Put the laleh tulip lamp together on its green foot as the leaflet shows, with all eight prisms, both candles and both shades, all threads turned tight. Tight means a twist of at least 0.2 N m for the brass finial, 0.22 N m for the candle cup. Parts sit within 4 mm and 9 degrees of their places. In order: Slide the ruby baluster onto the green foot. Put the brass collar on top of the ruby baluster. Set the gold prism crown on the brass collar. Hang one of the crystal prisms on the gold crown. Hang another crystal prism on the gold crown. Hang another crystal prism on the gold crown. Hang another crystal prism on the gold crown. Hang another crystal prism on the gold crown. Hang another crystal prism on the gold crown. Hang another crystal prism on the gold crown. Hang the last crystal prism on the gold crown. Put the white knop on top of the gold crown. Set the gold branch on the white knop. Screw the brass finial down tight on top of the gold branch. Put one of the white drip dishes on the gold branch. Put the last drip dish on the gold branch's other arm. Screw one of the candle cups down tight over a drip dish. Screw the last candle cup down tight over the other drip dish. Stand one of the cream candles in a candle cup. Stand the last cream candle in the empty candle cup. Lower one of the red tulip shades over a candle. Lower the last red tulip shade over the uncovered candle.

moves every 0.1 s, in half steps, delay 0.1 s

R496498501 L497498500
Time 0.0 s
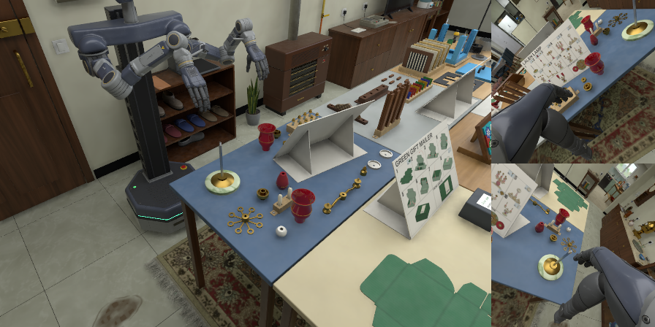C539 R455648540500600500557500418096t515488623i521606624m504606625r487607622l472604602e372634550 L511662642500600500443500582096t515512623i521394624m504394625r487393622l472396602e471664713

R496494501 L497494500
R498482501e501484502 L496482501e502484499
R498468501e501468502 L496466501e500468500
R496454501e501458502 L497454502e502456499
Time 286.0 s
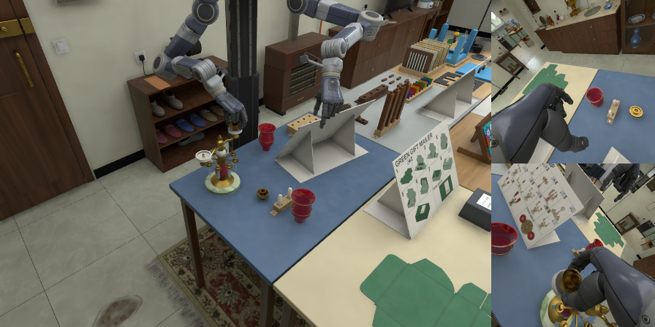C539 R490667528499600500586500449042t515518624i524576625m506575626r490541558l479540553e415634591 L565642496482598498492500600048t515496624i515411625m506456574r490460566l479460559e623591585

R502504498500578500500r499501499l500501499e482486507
R502504498500586500500e508508501
R502502498500592500500e529524487
R502502498500600500500e544534461
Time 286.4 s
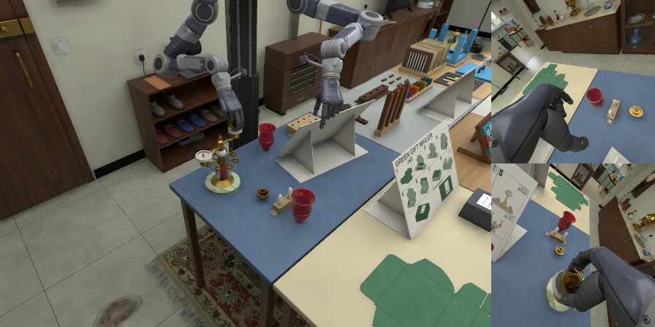C539 R490667528500600500539500408042t515518624i524575625m506575626r490542556l478541551e415634594 L565642496482598498492500600048t515496624i515411625m506456574r490460566l479460559e623591585

R503502496500606500500e565542445
R503502494498606502500e595550458
R503502494498602502500e630556499
R502502498500584502500e627546527
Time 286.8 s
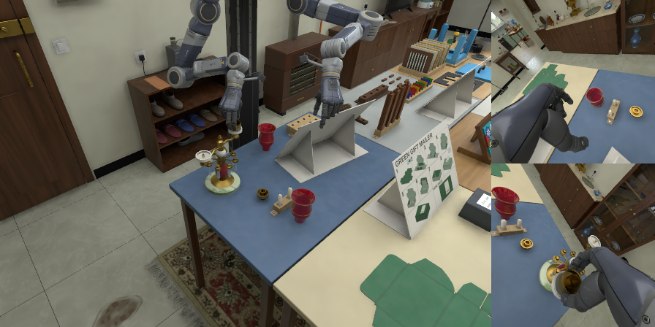C539 R490666528501600499463499407042t514516625i524574625m506574625r490542556l478541551e431643585 L565641496482598498492501600048t515496624i515411625m506456574r490460566l479460559e623591585

R502504500502562502500t503517497i499497499m500493498r500501499
R502504498502550500500t503518497
R502504500502548500500
R502504500502542502500
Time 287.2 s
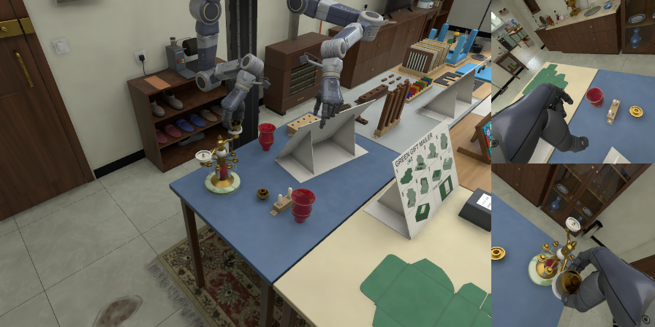C539 R490666528501600499425500434042t513517625i523574625m506574626r490543556l478541551e460651596 L565642496482598498492500600048t515496624i515411625m506456574r490460566l479460559e623591584

R502504500500524502500
R502504498500506502500t502516497i499494499m500491497
hold
hold
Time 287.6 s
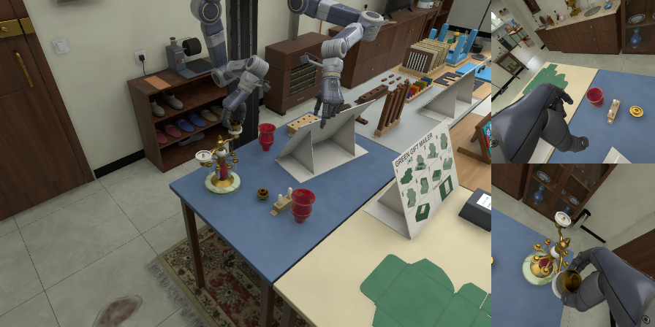C539 R490667528500600500416500446042t514518625i523575625m506575626r490543556l478541551e476649604 L565642496482598498492500600048t515496624i515411625m506456574r490460566l479460559e623591584

Rt501510499i500496500m500494499
Rt500503500i500499500m500499500
Rt500499500i500501500m500501500
R502504498500496500500t500498500i500503500m500503500
R502504498500488500500t500497500i500504500m500504500
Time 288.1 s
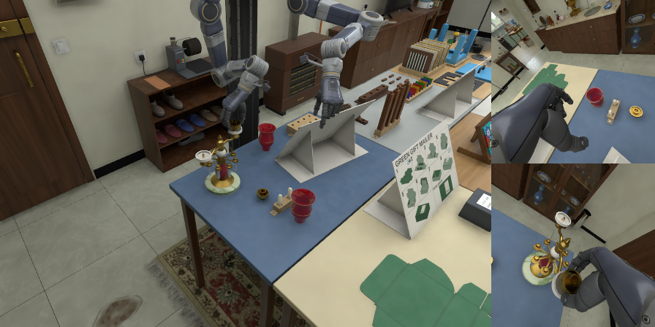C539 R490667528500600500416500446045t514516625i524576625m506576626r490543556l478541551e476649604 L565642496482598498492500600048t515496624i515411625m506456574r490460566l479460559e623591584

R502504500500480500500t500495500i500506500m500506500r500500501l500500501
R504502499500474500500t500494500i500506500m500507500r500500503e451506489
R505500497500474500500i500505500r500499504l501498505e493496525
R504502499502474500500r500498507l500499503e516490546
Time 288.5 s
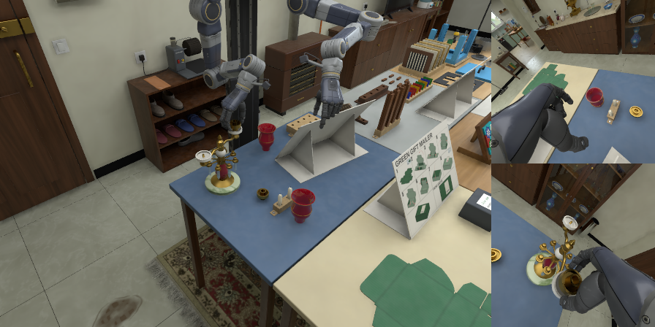C539 R490667528500600499426500433057t514510625i524582625m506583626r490542558l478541552e467650602 L565642496482598498492500600048t515496624i515411625m506456574r490460566l479460559e623591584

R504504501502474500500r500499504l501497504
R502502498500474502500t501500500r500501503l501498503e513488543
R503502496500474502500r500500502e522486549
R502504498500452500500m501500500r500500502e523476565
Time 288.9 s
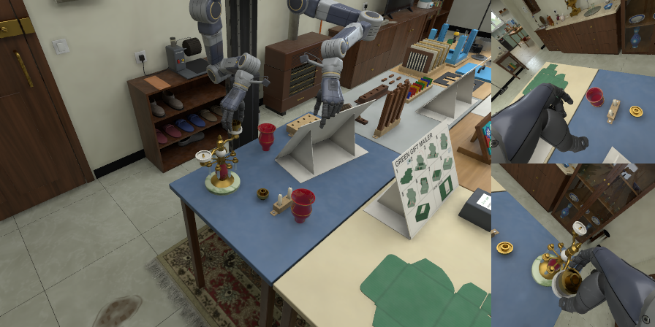C539 R490667528500600500441500419060t515509625i524584625m506584626r490542563l479538557e471648611 L565642496482598498492500600048t515496624i515411625m506456574r490460566l479460559e623591585

R504504499500420500500l500501501
R502502500500404500500r500499501
R500502500498402500500r500499501l500501501
R502502498498402500500r500499501l500500501
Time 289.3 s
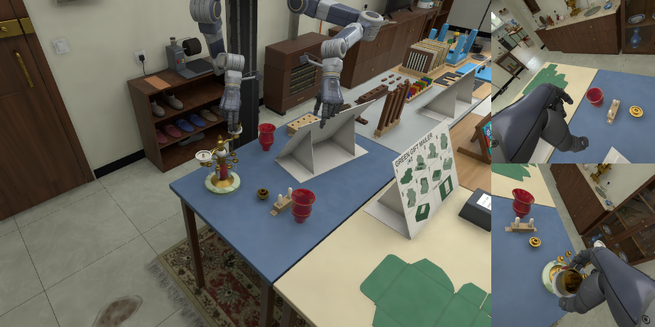C539 R490667528500600501488501401060t515509625i524584625m507584626r490541565l479539558e472643624 L565642496482598498492500600048t515496624i515411625m506456574r490460566l479460559e623591584

R505500497498400500500l500500501
R505500495498396500500
R505502497500394500500
R506502499500392500500
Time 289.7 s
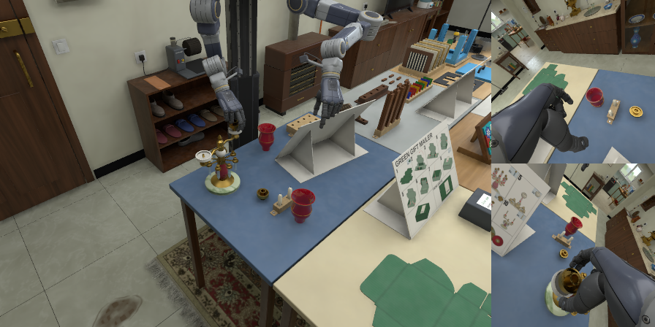C539 R489667528500600499567500426060t515509625i524584625m507584626r490540566l478539559e468646617 L565642496482598498492501600048t515496624i515411625m506456574r490460566l479460559e623591584

R504502499502390500500
R502502500502404500500
R500502500502436500500
R502502500502460500500
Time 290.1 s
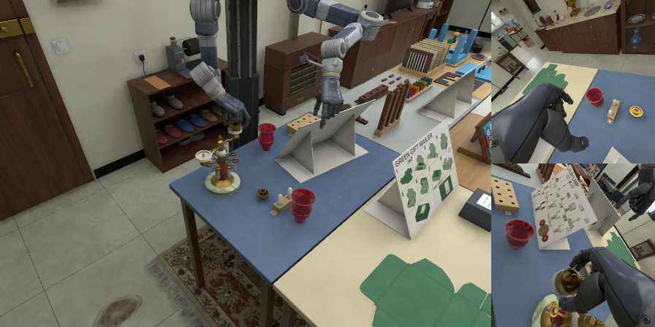C539 R490667528500600499600500491060t515509625i524584625m507584626r490540566l478539559e463651596 L565642496482598498492500600048t515496624i515411625m506456574r490460566l479460559e623591584

R504502501502470500500
R502504500502472502500
R502504498502472502500
R503502496500472500500e481496468
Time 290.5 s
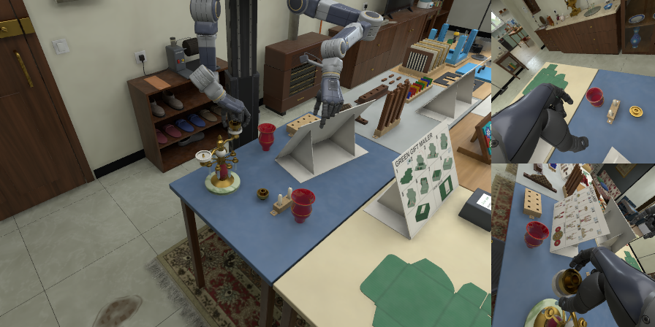C539 R489666528500600499599500515060t515509625i524584625m507584626r490540566l478539559e461651588 L565642496482598498492501600048t515496624i515411625m506456574r490460566l479460559e623591585

R505502497500472500500e463494467
R503502496500464500500e441490457
R502504498500452500500e427480444
R502504500502444500500e426470438
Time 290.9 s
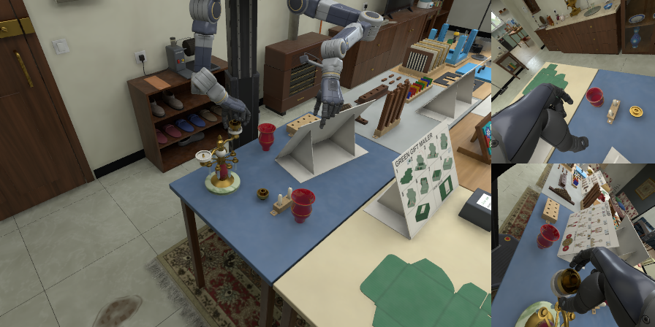C539 R490666528500600499591500540060t515509625i524584625m507584626r490540566l478539559e453649581 L565642496482598498492500600048t515496624i515411625m506456574r490460566l479460559e623591585

R502504500502438500500e432462429
R504504499500422500500e429446408
R504502499500404500500e435424387
R504502499500394500500e451402377
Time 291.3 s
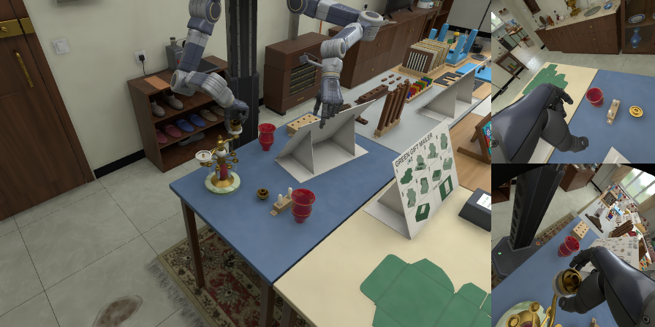C539 R490667528500600499556501583060t515509625i524584625m507584626r490540566l478539559e438641564 L565642496482598498492501600048t515496624i515411625m506456574r490460566l479460559e623591585

R504502499502402500500e472394387
R502502498502440500500
Re493476481
R502502500500498500500
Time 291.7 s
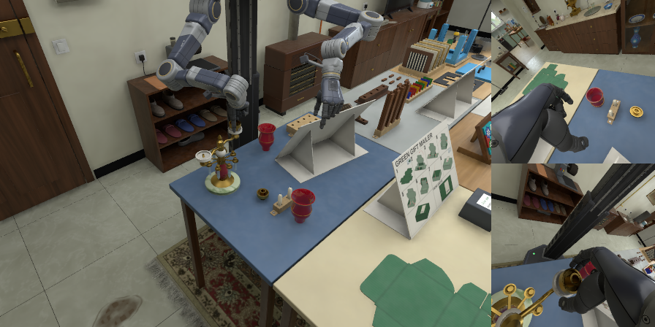C539 R490666528500600500503500600060t515509625i524584625m507584626r490540566l478539559e432623542 L565642496482598498492500600048t515496624i515411625m506456574r490460566l479460559e623591585

hold
hold
hold
Rt500507500i500491501m500491500
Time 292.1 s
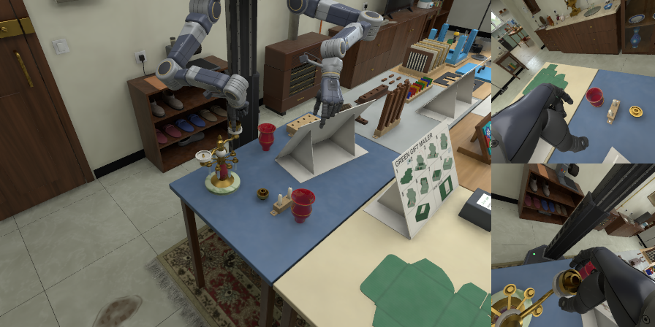C539 R489666528500600500502500600060t515509625i524584625m507584626r490540566l478539559e432622542 L565641496482598498492501600048t515496624i515411625m506456574r490460566l479460559e623591585

R506504499t500511500i500488501m500488500e489486496
Rt500511500i500488500m500487500e485480491
R502502498500510500500t500510499m500494499e478480496
R503502496500548500500t500502499i500496499m499498499e449472511
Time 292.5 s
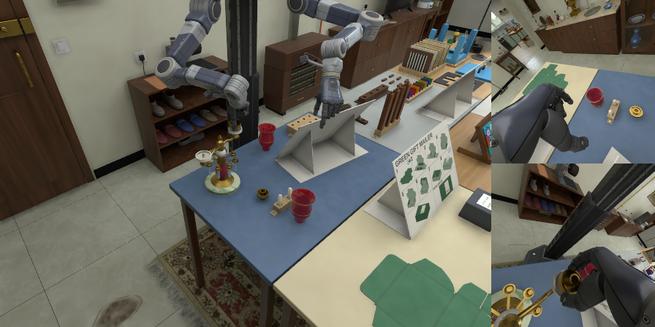C539 R490666529500600500503500600044t515516625i524575626m507575626r490540566l478539559e431620540 L565642496482598498492500600048t515496624i515411625m506456574r490460566l479460559e623591585

R501504496500586500500t501508499i499494499m499496498r500501498l501501498e427484542
R500504498500604500500t501514497i499491498m499493497r500500497
R502502498500608500500t502514498m500492498l501500497e437536600
R503502496500610498500t503515497i499489498m500491498r500500497l500500498
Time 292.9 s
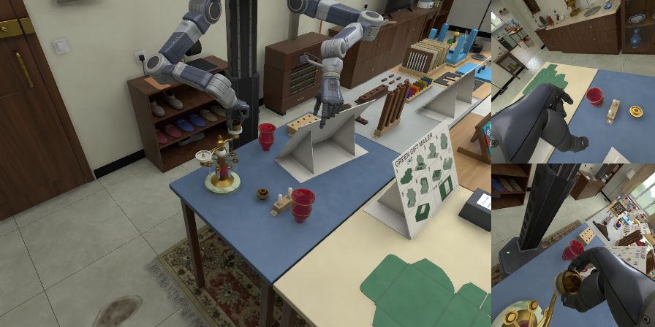C539 R490667528499600500562501578043t514517624i524574626m506575625r490540564l479540558e420620549 L565642496482598498492500600048t515496624i515411625m506456574r490460566l479460559e623591585

R503502496500610500500r500500497l500500498
R502504498500608500500r500500497l500500498e481540627
R500504498498608500500r500500497l501501498
R500502498500606502500e500524614
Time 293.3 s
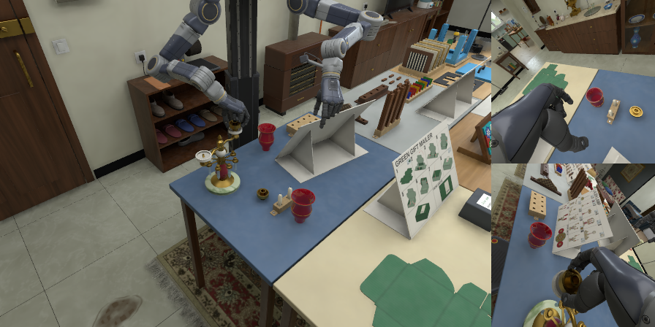C539 R490667528500600500600500508042t514517624i524574626m506575625r490540560l479540555e414629573 L565641496482598498492500600048t515496624i515411625m506456574r490460566l479460559e623591585

R500504498500604500500t503515498r500501497l500501498e503512594
R500504498500594500500e496500568
R500502498500584500500e482486531
R502504500500580500500r499501499l500501498e484486507
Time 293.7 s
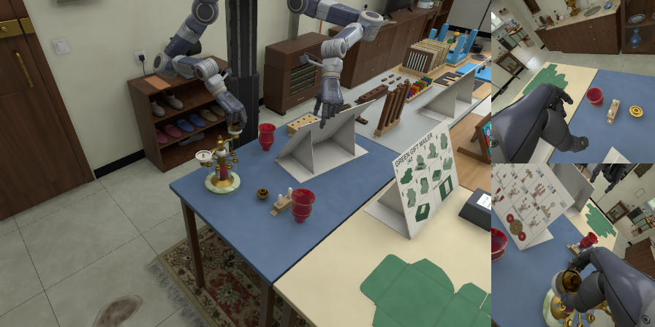C539 R490667528500600500583500445042t515517624i525574626m506575625r490541558l479541553e415633593 L565642496482598498492500600048t515496624i515411625m506456574r490460566l479460559e623591585

R502504500500586502500e508506501
R502502500500592502500e530524489
R502502498500600500500i498489498r500501499e545532465
R502502498500606500500e565540445
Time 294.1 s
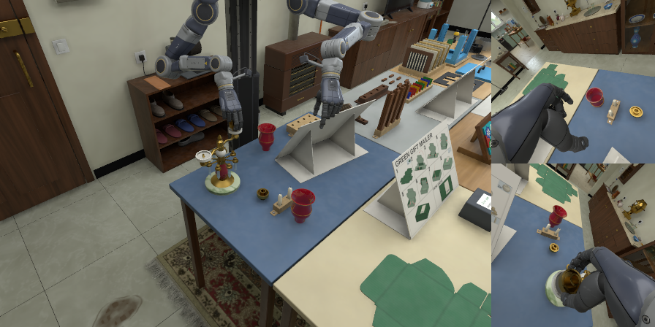C539 R490667528500600500524500403042t515517624i525574626m506574625r490542557l478542551e417635593 L565642496482598498492500600048t515496624i515411625m506456574r490460566l479460559e623591585

R503502496498606502500e594550454
R505502497498604502500e629558495
R504502499500588500500e632548526
R504502501500566500500
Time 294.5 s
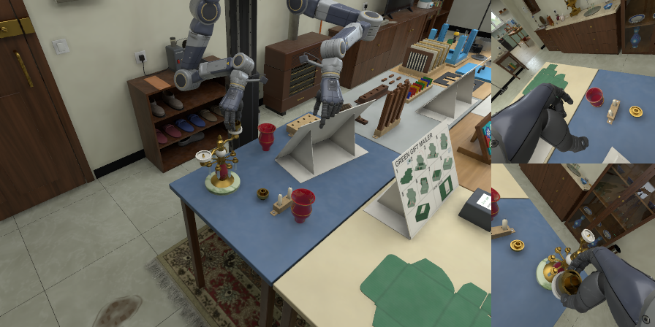C539 R490667528501600499449500414042t514516624i524573626m506573625r490542556l478542551e438646585 L565642496482598498492500600048t515496624i515411625m506456574r490460566l479460559e623591585

R504502501500554502500
R504504501502550502500
R504504503502542502500
R504502501500524502500t504517497i499491498m500493498r500501500
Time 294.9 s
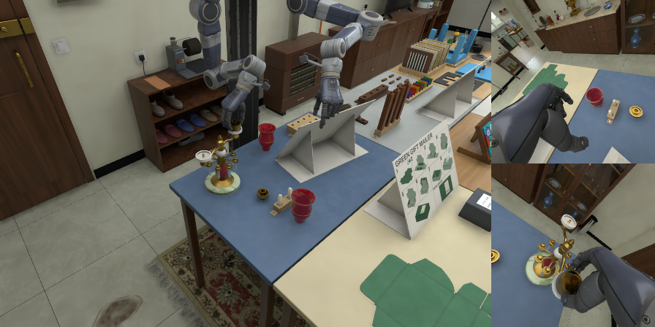C539 R489667528500600500420500440042t515516624i524573626m506573625r490542556l478542551e468650601 L565642496482598498492500600048t515496624i515411625m506456574r490460566l479460559e623591585

hold
R504504501500502500500
hold
hold
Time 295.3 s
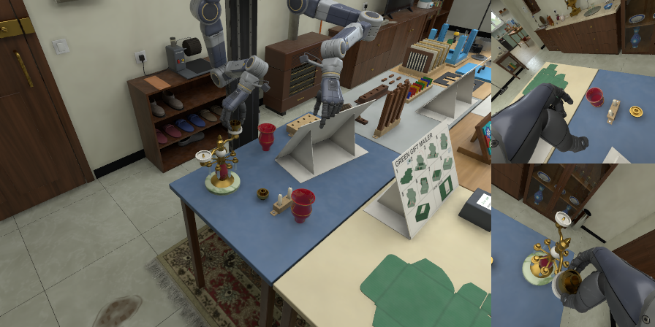C539 R489667528500600499416500446042t515516624i524574626m506574625r490543556l478542551e476649604 L565642496482598498492500600048t515496624i515411625m506456574r490460566l479460559e623591584

hold
R504502499t502514498i498491498m500493498
Rt501506499i499496499m500497499
R504502499500498500500t500499500i501500500m500501500
R504502499500496500500t500498500i501502500m500502500
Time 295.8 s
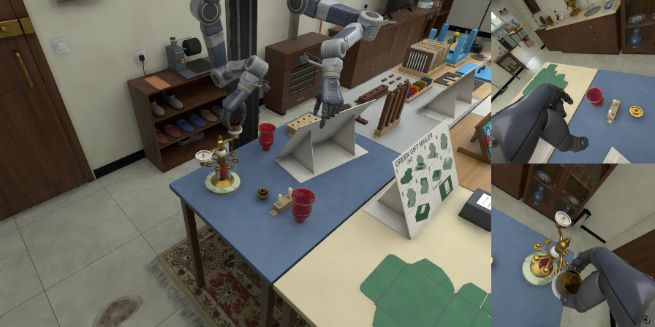C539 R489667528500600500416500446043t516516624i524575626m506574625r490543556l478542551e476649604 L565642496482598498492500600048t515496624i515411625m506456574r490460566l479460559e623591584

R504504499500486500500t500497500i500503500m500503500
R504504499500476502500t500496500i500504500m500503500
R502502498500472500500t500493500i499509500m500509500r500499502l500499501
R503500496500470500500t500495500i500507500m500507500r500500504l501498505e378500413
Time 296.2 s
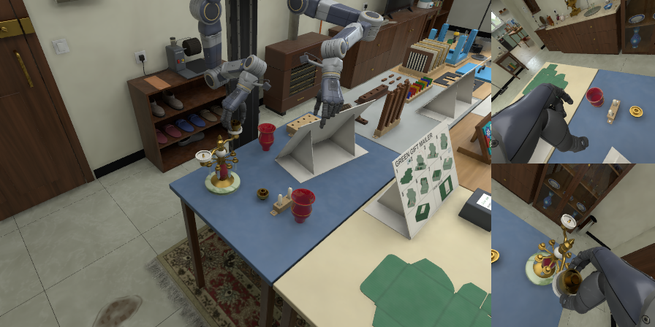C539 R490667528500600499424499435051t516513624i524579626m506578626r490543556l478542551e469650601 L565642496482598498492500600048t515496624i515411625m506456574r490460566l479460559e623591584

R503500496500470500500t500498500r500499504l500499504
R500504498502470500500r500497505l500499503
R502504498502466500500r500497504l500500502
R504502499500442500500r500499504e403464472
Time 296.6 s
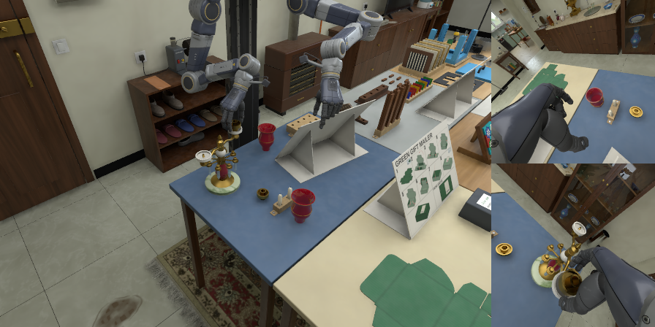C539 R489667528500600499438499421060t516509624i524585626m506584625r490541561l478540555e446649585 L565642496482598498492500600048t515496624i515411625m506456574r490460566l479460559e623591584

R504502499502414500500r500501503l500500502
R500504500502400502500r500500502e354414478
R500502500502394500500l500500502
R502502500502392498500r500500501
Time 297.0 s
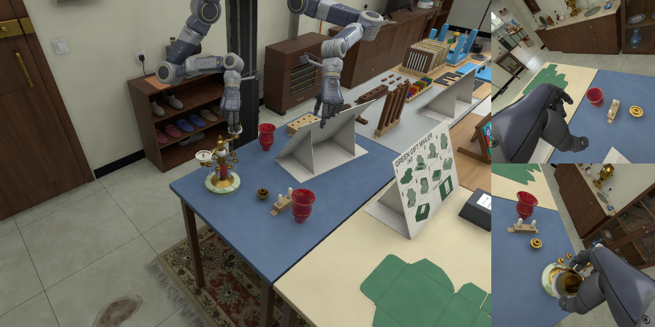C539 R490667528499600499503499400060t516509624i524585626m506584625r490540565l478540557e421636578 L565642496482598498492501600048t515496624i515411625m506456574r490460566l479460559e623591585

R506502501500392498500
R506500499500400498500l501500501
R507500497500412498500e453342433
R507498493498426498500e482352430
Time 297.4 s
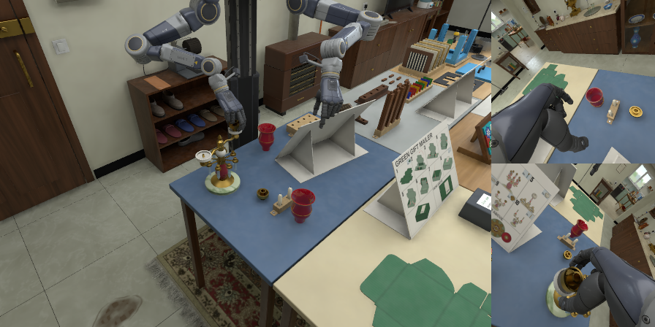C539 R489667529498600501572501431060t516509624i524585626m506584625r490540566l479540559e399607568 L565641496482598498492501600048t515496624i515411625m506456574r490460566l479460559e623591585

R506498491498450498500l500499501e498380443
R505500493498470498500e507410459
R505502497500478498500e512424466
R504502499500480498500
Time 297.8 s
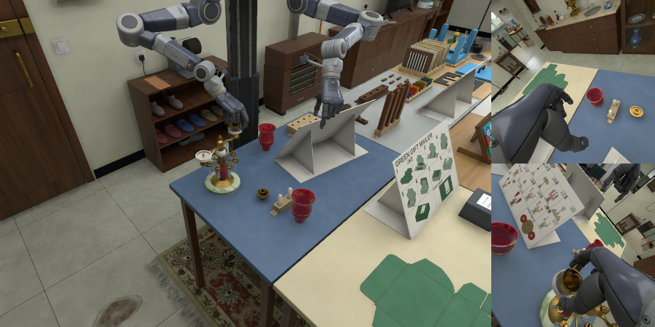C539 R490667528499600500592500460060t516509624i524585626m506584625r490540566l479539560e399585554 L565642496482598498492500600048t515496624i515411625m506456574r490460566l479460559e623591585

R504502501500480500500
R506504503502478500500
R507504497500480500500e549408452
R505504493498482502500e524448482
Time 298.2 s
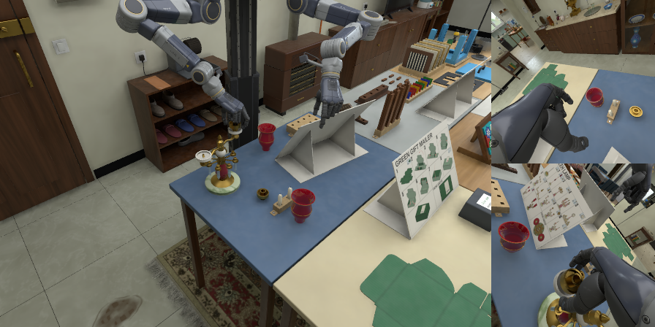C539 R489667528500600500597500476060t516509624i524585626m506584625r490540566l479539560e406569544 L565642496482598498492501600048t515496624i515411625m506456574r490460566l479460559e623591585

R508504501500480502500e497492506
R507504505500478500500e464534532
R505504505502462498500e444576551
R504502503502436500500
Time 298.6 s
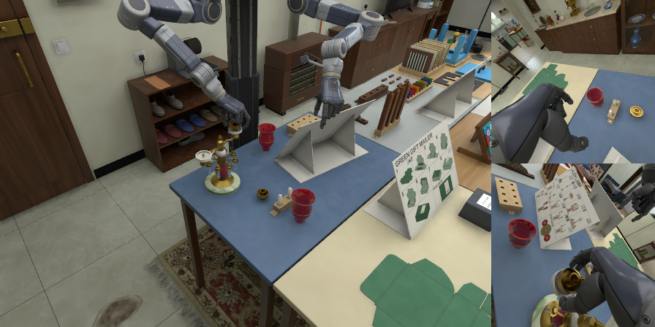C539 R489667528499600499600501492060t516509624i524585626m506584625r490540566l479539560e409566541 L565642496482598498492500600048t515496624i515411625m506456574r490460566l479460559e623591585

R504500501500418500500e492574511
R505502497500406500500e522546478
R507504497500396500500e547522452
R507504497500392500500
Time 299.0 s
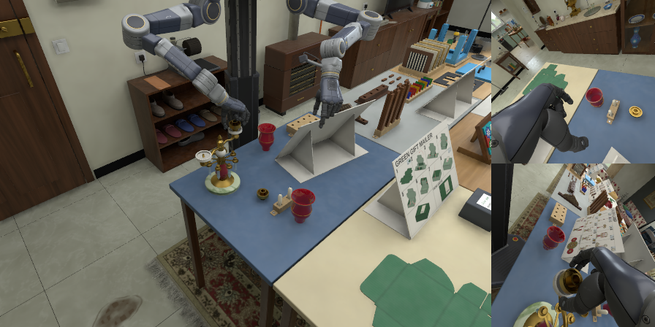C539 R489667528500600499589500545060t516509624i524585626m506584625r490540566l479539560e407583542 L564641496482598498492501600048t515496624i515411625m506456574r490460566l479460559e623591585

R505502497502392502500e574502440
R502502498500392502500e582488442
R502504500500402502500
R500504498500442502500
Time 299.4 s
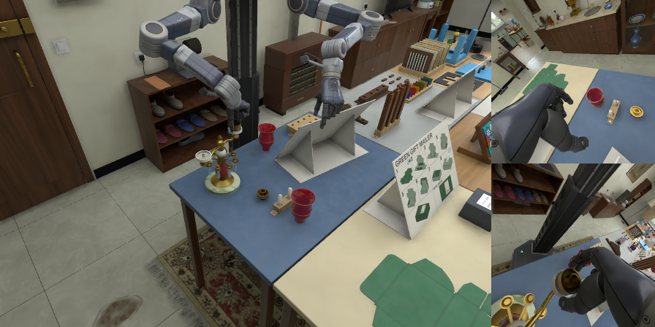C539 R490667528501600500518500598060t516509624i524585626m506584625r490540566l479539560e425585528 L565642496482598498492500600048t515496624i515411625m506456574r490460566l479460559e623591585

R502502498500482502500
hold
hold
R503504496
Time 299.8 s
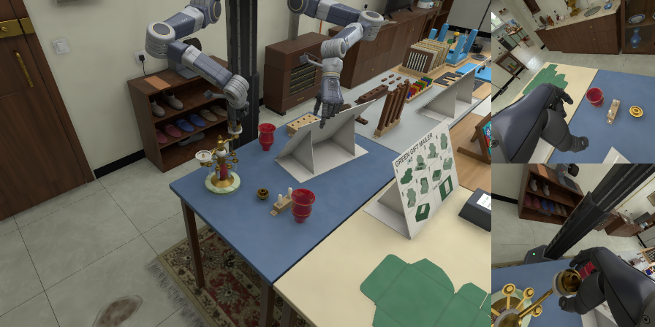C539 R490667528500600500502500600060t516509624i524585626m506584625r490540566l479539560e431585525 L565642496482598498492500600048t515496624i515411625m506456574r490460566l479460559e623591585

hold
hold
Re484512509
Re477528516
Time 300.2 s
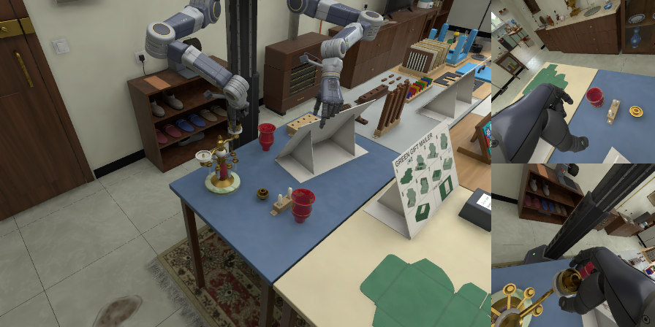C539 R490667528500600500502500600060t516509624i524585626m506584625r490540566l479539560e431585525 L565642496482598498492500600048t515496624i515411625m506456574r490460566l479460559e623591585

Rt499509500i500492500m500491500
Rt499512500i500489500m500488500e486504508
Rt500512500i500488500m500488500
Rt500499500i499499500m500499500
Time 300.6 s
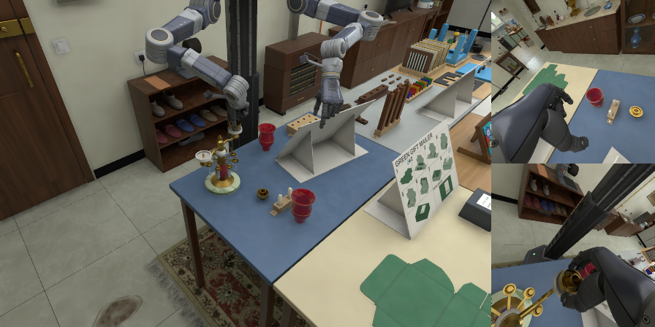C539 R490667528500600500502500600047t515516624i524578626m506577626r490540566l479539560e429590526 L565642496482598498492500600048t515496624i515411625m506456574r490460566l479460559e623591585

R502504498500526500500t501504499i499499499m500498498r500500499l500500499
R502504498500570500500t501511498i499497499m500495498r500500497l501500497e431504543
R502502498500598500500t501515498i499494499m500494498
R500502498500606500500t501513498r500500497l501501497e407504575
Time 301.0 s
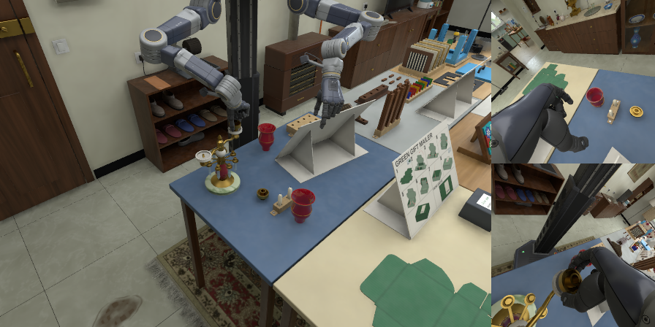C539 R490667528500600500536501593043t515518624i524576625m506576625r490540564l479539558e423591530 L565642496482598498492500600048t515496624i515411625m506456574r490460566l479460559e623591585

R502502498500608500500t501515498i499491499m500491498r500500497l501500497e410494581
R502502498500608500500t501514498r500500497
R504502499498598500500r500500497l500500498e433482577
R502504498498586500500r500500497l500500498e451466558
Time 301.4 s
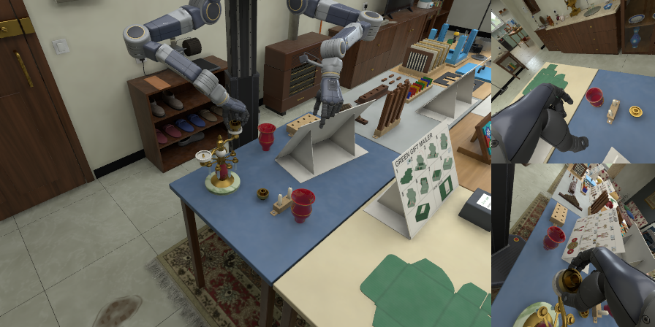C539 R489667528499600500593501537042t514519624i524576625m506576625r490540561l479539555e406592546 L565642496482598498492501600048t515496624i515411625m506456574r490460566l479460559e623591585

R502504498500578500500
R503504496500568500500t502515497r500501497l500501498e481444517
R502504498500558500500
R502504500500552500500
